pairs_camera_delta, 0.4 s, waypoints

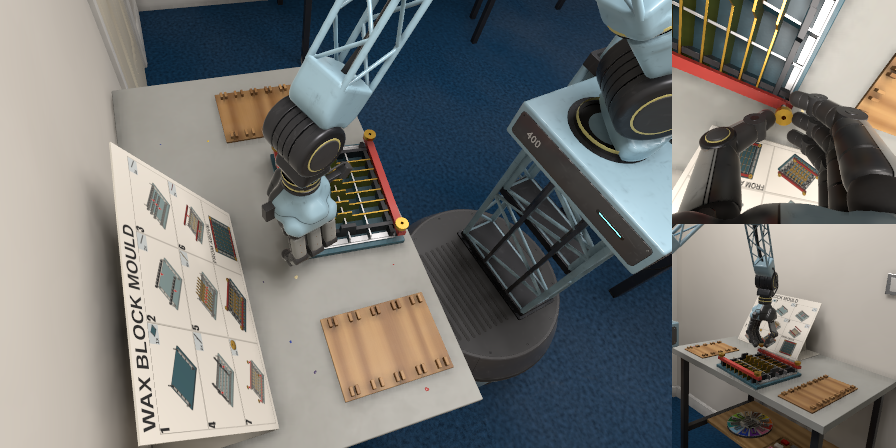R -73 24 828, -11 50 86, 58 73 -36, 21, tips 0 -24 176, 30 15 177, 0 21 178, -30 16 177. Camera 1610, 11 -50 -86

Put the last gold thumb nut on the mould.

position x=+4 y=-2 z=+3 grip=-15 thumb thumb_x=+0 thumb_y=+5 thumb_z=-1 index index_x=+0 index_y=+0 index_z=+0 middle middle_x=+0 middle_y=-7 middle_z=-2 ring ring_x=+0 ring_y=-1 ring_z=+0
